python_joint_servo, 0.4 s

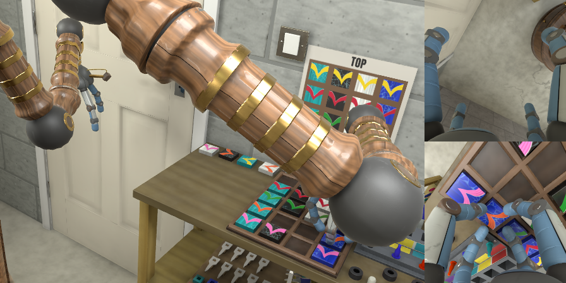R joints 78 62 -100 99 60 -85 17, 595 -478 843, 0 0 -100, 99 13 0, 47, tips 0 -34 179, 33 0 179, 0 33 179, -33 0 179. L joints -40 24 79 113 -26 -116 41, 519 434 854, 0 0 -100, 0 -100 0, 195, tips 0 110 179, 110 0 179, 0 -110 179, -110 0 179. Torso joints 422. Base. Camera -280 -710 1461, 73 52 -44, 61 -78 10
right.servo_j([1.356, 1.085, -1.752, 1.723, 1.055, -1.479, 0.301])
right.gripper.move(0.047)
right.move_thumb(0.000, -0.034, 0.179)
right.move_index(0.033, 0.000, 0.179)
right.move_middle(0.000, 0.033, 0.179)
right.move_ring(-0.033, 0.000, 0.179)
left.servo_j([-0.699, 0.413, 1.373, 1.974, -0.449, -2.017, 0.708])
left.gripper.move(0.195)
left.move_thumb(0.000, 0.110, 0.179)
left.move_index(0.110, 0.000, 0.179)
left.move_middle(0.000, -0.110, 0.179)
left.move_ring(-0.110, 0.000, 0.179)
torso.move(0.422)
base.move(0.000, 0.000, 0.000)

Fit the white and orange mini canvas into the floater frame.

right.servo_j([1.275, 1.079, -1.710, 1.779, 1.026, -1.485, 0.419])
right.gripper.move(0.048)
right.move_index(0.035, 0.000, 0.179)
right.move_middle(0.000, 0.035, 0.179)
right.move_ring(-0.034, 0.000, 0.179)
left.servo_j([-0.699, 0.412, 1.373, 1.972, -0.449, -2.015, 0.709])
